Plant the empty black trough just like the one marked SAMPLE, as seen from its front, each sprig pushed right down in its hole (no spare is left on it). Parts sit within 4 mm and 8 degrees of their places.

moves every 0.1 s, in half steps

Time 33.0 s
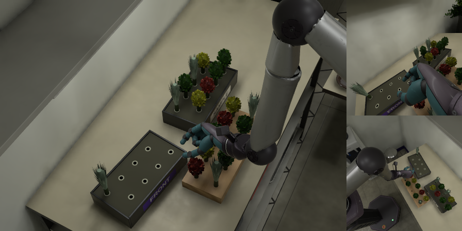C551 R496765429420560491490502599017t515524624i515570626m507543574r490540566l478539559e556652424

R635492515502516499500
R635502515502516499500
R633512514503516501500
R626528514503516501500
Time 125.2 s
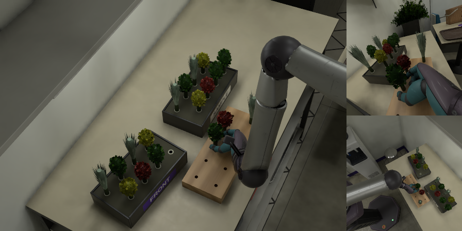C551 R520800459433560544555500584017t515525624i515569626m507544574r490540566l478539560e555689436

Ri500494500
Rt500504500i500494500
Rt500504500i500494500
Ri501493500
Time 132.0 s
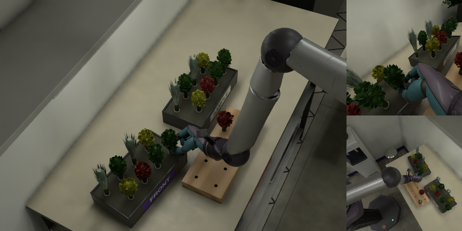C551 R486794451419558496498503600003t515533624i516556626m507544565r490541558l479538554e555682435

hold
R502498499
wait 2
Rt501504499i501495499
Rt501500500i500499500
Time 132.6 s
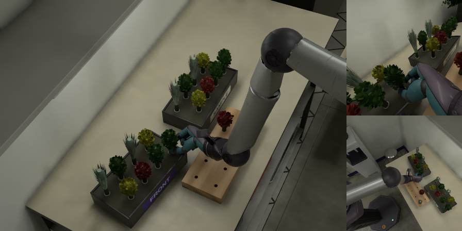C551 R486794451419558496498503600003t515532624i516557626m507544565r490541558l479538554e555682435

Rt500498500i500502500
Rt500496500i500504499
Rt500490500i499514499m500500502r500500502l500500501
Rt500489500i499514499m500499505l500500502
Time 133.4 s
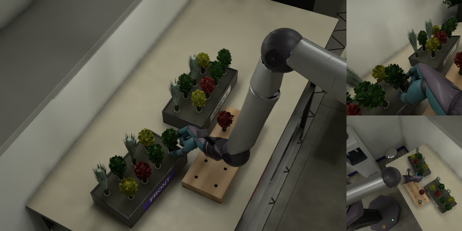C551 R486794451419558496498503600018t516524624i515570625m507544572r491541563l479539558e555682435

Rm499500502r499500502l500500502
hold
Rm500500502r500500502
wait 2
R513490501t500494500i500505500m500499501
R527480502
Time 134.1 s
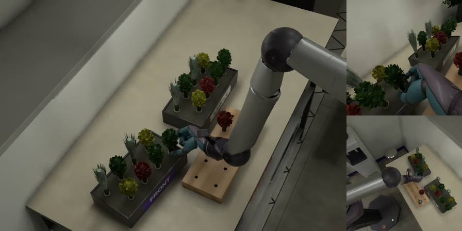C551 R487793451419558496498503600021t515522624i515572625m507544574r490541566l479539560e555682435

R542470503
R552464501
R563454496
R575446489
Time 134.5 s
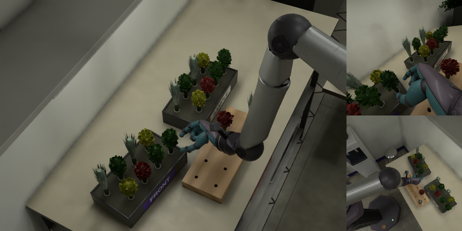C551 R496786451419558496498503600026t515518624i515575625m506543575r490541566l479539560e558675438

R587446474
R594450460
R593458452
R586464451
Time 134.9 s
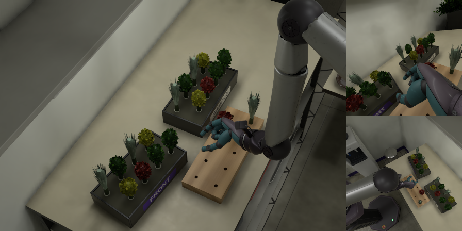C551 R510779445419558496498503600026t515518624i515575625m506543575r490541566l479539560e562666440

R568476454
R546486460
R519498471
R502506482
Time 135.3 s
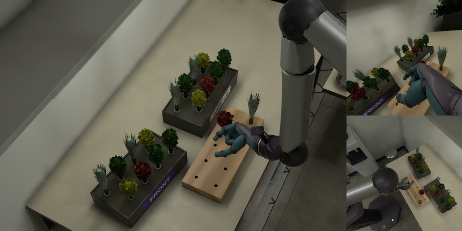C551 R519776437419558496498503600026t515518624i515575625m506543575r490541566l479539560e563665440

R494508491
hold
hold
hold
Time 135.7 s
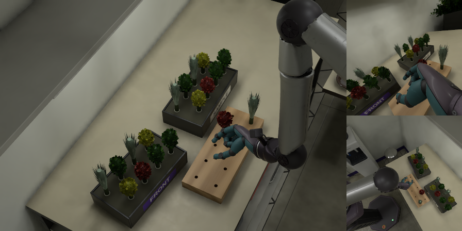C551 R518777437419558496498503600026t515518624i515575625m506543575r490541566l479539560e562666440

hold
hold
hold
hold
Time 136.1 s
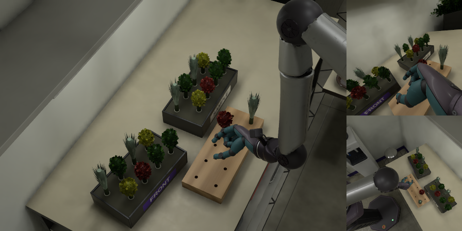C551 R518777437419558496498503600026t515518624i515575625m506543575r490541566l479539560e562666440

hold
hold
hold
hold
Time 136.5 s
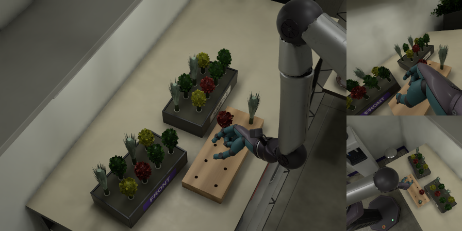C551 R518777437419558496498503600026t515518624i515575625m506543575r490541566l479539560e562666440

done
